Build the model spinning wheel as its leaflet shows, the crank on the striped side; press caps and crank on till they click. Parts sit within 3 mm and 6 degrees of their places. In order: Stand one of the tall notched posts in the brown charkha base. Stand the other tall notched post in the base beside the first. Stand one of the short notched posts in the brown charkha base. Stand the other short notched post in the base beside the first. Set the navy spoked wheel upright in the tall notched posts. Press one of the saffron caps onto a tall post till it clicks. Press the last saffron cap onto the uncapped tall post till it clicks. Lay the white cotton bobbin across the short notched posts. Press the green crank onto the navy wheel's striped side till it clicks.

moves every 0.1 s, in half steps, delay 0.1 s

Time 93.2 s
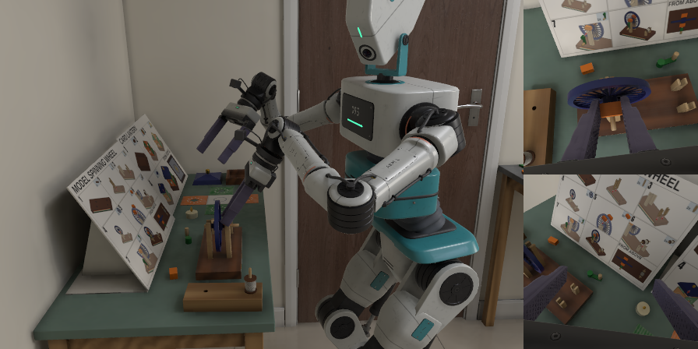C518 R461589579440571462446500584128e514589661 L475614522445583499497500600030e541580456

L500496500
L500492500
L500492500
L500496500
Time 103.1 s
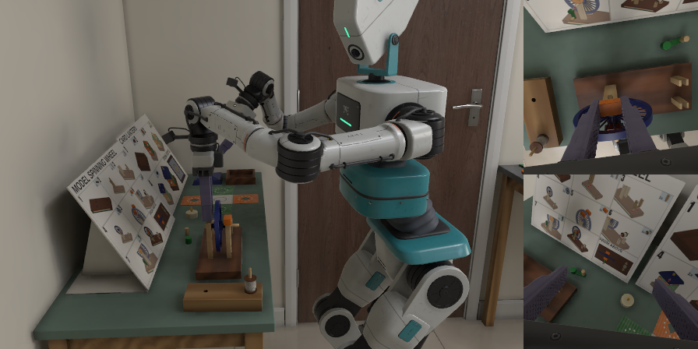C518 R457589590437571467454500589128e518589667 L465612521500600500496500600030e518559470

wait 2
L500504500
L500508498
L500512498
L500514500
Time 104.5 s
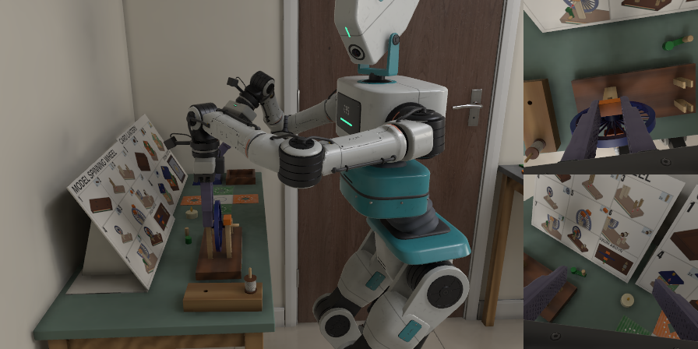C518 R458588590437570467454500589128e518589667 L465616521499600500496500600030e518562469

L500514498
L500506498
L500498498
L500494500
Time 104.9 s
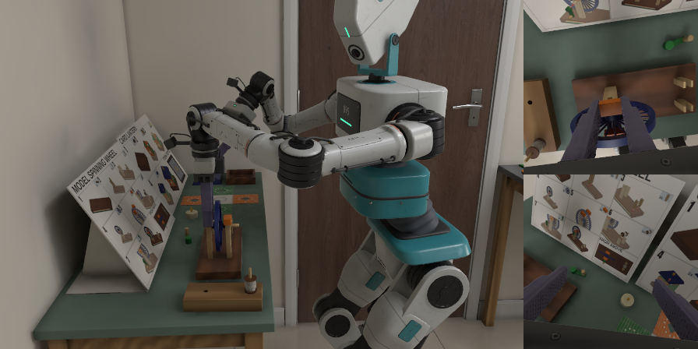C518 R458589590437571468454500589128e518589667 L465616521500600500496500600030e518562469

hold
L500496500
L500498500
hold
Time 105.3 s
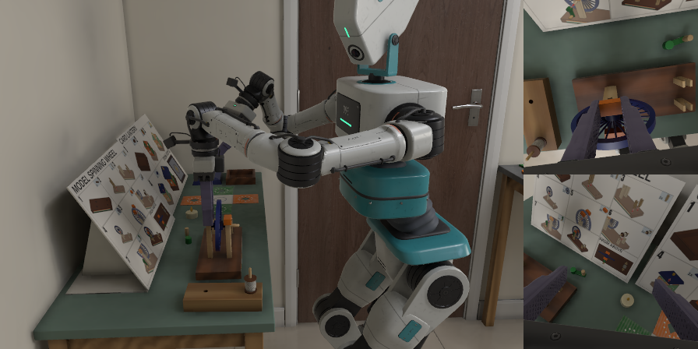C518 R457589590437571468454500589128e518589667 L465615521500600500496500600030e518562469

hold
L500502500
L500504500
L500504500
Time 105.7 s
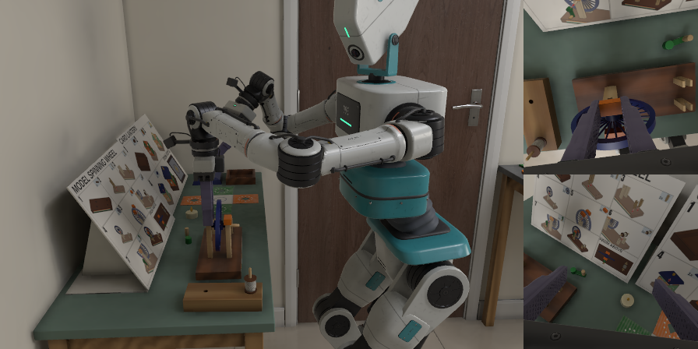C518 R457589590437571467454500589128e518589667 L465615521500600500496500600030e518561469

hold
hold
L500500500500500500515
hold
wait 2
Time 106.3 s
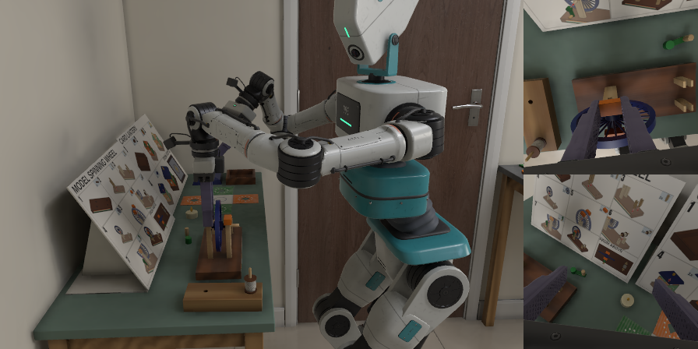C518 R457589590437571467454500589128e518589667 L465615521500600500496500600030e518562469

hold
hold
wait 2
R499500512 L500494500
R496500524 L498486500
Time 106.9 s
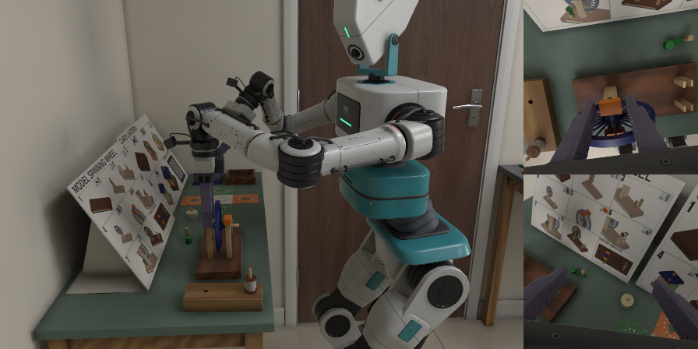C518 R457589590437571467454500589128e518589667 L465615521500600500496500600045e518562469

R496500542 L496474501500498500500
R492500556 L492466498502494499500
R492500564 L485462494507484498500
R493500562 L476462488511472499500
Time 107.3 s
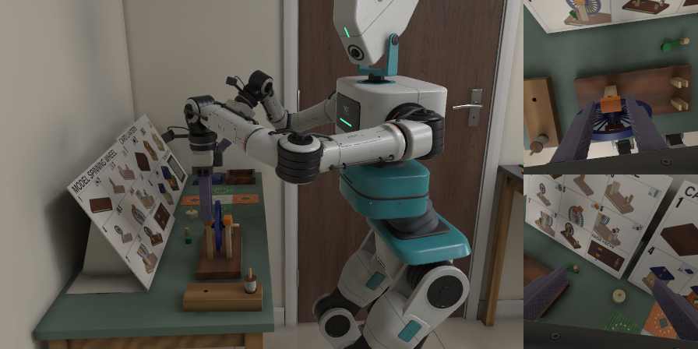C518 R456589599437571467454500589128e523588674 L464610521500600500494500600045e517559470

R494500548 L472466481517456498500
R495500530 L471474474523442498500e513494472
R497500514 L477480469528434497500
L486482464530430495500
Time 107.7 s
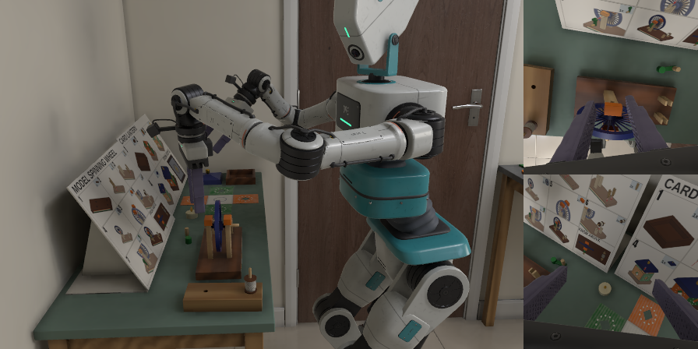C518 R455589609437571467454500589128e531585682 L459603517500599513463488592045e519557468

L499486461530430495500
L509488457530430497500
L520490453530428497500
L530494452530428495503e584526418
